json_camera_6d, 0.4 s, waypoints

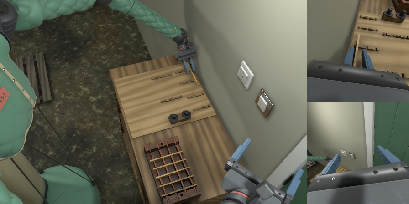R 261 127 638, 63 -55 54, 77 47 -42, 110. L 214 -180 1646, 31 95 1, -95 31 -9, 24. Camera 1285, 0 -58 -81
{"right": {"position": [0.261, 0.127, 0.638], "rotation": [0.024, -0.686, -0.727, 0.773, 0.474, -0.422], "gripper": 0.110}, "left": {"position": [0.214, -0.180, 1.646], "rotation": [0.093, -0.016, -0.996, -0.946, 0.309, -0.094], "gripper": 0.024}}

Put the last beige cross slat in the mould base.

{"right": {"position": [0.261, 0.127, 0.638], "rotation": [0.023, -0.685, -0.728, 0.773, 0.474, -0.422], "gripper": 0.110}, "left": {"position": [0.215, -0.179, 1.646], "rotation": [0.093, -0.015, -0.996, -0.946, 0.310, -0.093], "gripper": 0.000}}
